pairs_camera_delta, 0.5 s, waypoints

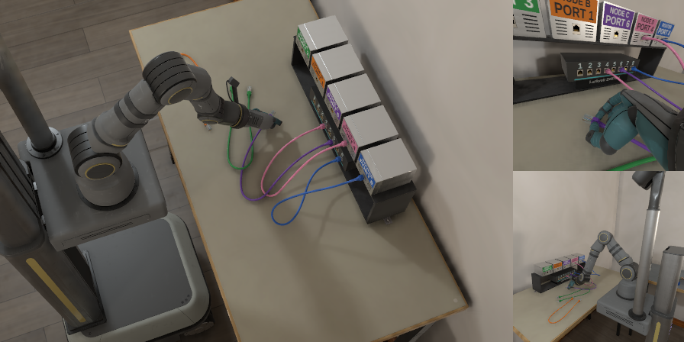R 37 -144 1783, 27 -13 95, 88 42 -20, 2, tips 16 28 91, 15 49 93, 5 37 53. Base. Camera 2351, 2 -45 -89

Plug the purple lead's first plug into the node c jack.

position x=+10 y=-66 z=-154 rotation rx=+1.9 ry=+2.9 rz=+3.5 grip=-2 thumb thumb_x=+4 thumb_y=+26 thumb_z=-21 index index_x=+7 index_y=-27 index_z=-25 middle middle_x=+0 middle_y=+0 middle_z=+0
